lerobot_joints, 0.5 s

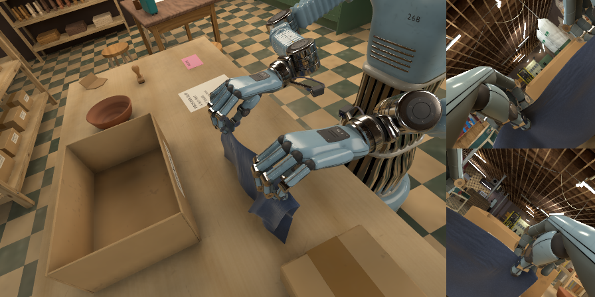R joints 77 22 -58 85 -4 -70 75, 720 94 117, 50 4 -86, 86 8 50, 1, tips 17 79 126, 24 99 127, 6 95 128, -11 91 122, -28 95 106. L joints 41 63 -24 99 23 -35 41, 714 284 117, 52 4 -85, -85 16 -51, 0, tips 16 -76 127, 25 -91 128, 7 -92 127, -11 -91 123, -28 -93 106. Torso joints 339. Camera 828 496 481, -14 -68 -72, -91 38 -18
{"right_j1.pos": 76.5, "right_j2.pos": 21.9, "right_j3.pos": -58.4, "right_j4.pos": 85.0, "right_j5.pos": -3.8, "right_j6.pos": -70.3, "right_j7.pos": 75.3, "right_grip.pos": 1, "right_thumb_x.pos": 16.9, "right_thumb_y.pos": 79.3, "right_thumb_z.pos": 125.8, "right_index_x.pos": 24.3, "right_index_y.pos": 98.7, "right_index_z.pos": 126.6, "right_middle_x.pos": 6.0, "right_middle_y.pos": 94.5, "right_middle_z.pos": 127.6, "right_ring_x.pos": -11.0, "right_ring_y.pos": 91.5, "right_ring_z.pos": 122.3, "right_little_x.pos": -28.0, "right_little_y.pos": 95.2, "right_little_z.pos": 106.2, "left_j1.pos": 41.5, "left_j2.pos": 63.4, "left_j3.pos": -24.0, "left_j4.pos": 99.0, "left_j5.pos": 23.4, "left_j6.pos": -35.3, "left_j7.pos": 40.9, "left_grip.pos": 0, "left_thumb_x.pos": 15.7, "left_thumb_y.pos": -75.7, "left_thumb_z.pos": 127.3, "left_index_x.pos": 24.9, "left_index_y.pos": -91.2, "left_index_z.pos": 127.8, "left_middle_x.pos": 7.1, "left_middle_y.pos": -92.3, "left_middle_z.pos": 127.1, "left_ring_x.pos": -11.3, "left_ring_y.pos": -91.1, "left_ring_z.pos": 122.6, "left_little_x.pos": -27.8, "left_little_y.pos": -92.8, "left_little_z.pos": 106.5, "t1.pos": 339.4}

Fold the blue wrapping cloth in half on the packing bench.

{"right_j1.pos": 72.7, "right_j2.pos": 22.8, "right_j3.pos": -60.8, "right_j4.pos": 97.8, "right_j5.pos": -7.2, "right_j6.pos": -81.7, "right_j7.pos": 77.2, "right_grip.pos": 0, "right_thumb_x.pos": 17.2, "right_thumb_y.pos": 85.7, "right_thumb_z.pos": 123.5, "right_index_x.pos": 24.0, "right_index_y.pos": 96.0, "right_index_z.pos": 126.0, "right_middle_x.pos": 5.8, "right_middle_y.pos": 89.9, "right_middle_z.pos": 126.2, "right_ring_x.pos": -11.0, "right_ring_y.pos": 91.4, "right_ring_z.pos": 122.3, "right_little_x.pos": -28.0, "right_little_y.pos": 95.2, "right_little_z.pos": 106.3, "left_j1.pos": 29.4, "left_j2.pos": 66.5, "left_j3.pos": -17.5, "left_j4.pos": 111.8, "left_j5.pos": 17.9, "left_j6.pos": -38.9, "left_j7.pos": 48.7, "left_grip.pos": 0, "left_thumb_x.pos": 16.8, "left_thumb_y.pos": -89.2, "left_thumb_z.pos": 122.8, "left_index_x.pos": 23.2, "left_index_y.pos": -84.8, "left_index_z.pos": 125.9, "left_middle_x.pos": 6.6, "left_middle_y.pos": -88.2, "left_middle_z.pos": 126.2, "left_ring_x.pos": -11.3, "left_ring_y.pos": -91.0, "left_ring_z.pos": 122.5, "left_little_x.pos": -27.7, "left_little_y.pos": -93.5, "left_little_z.pos": 106.4, "t1.pos": 339.8}
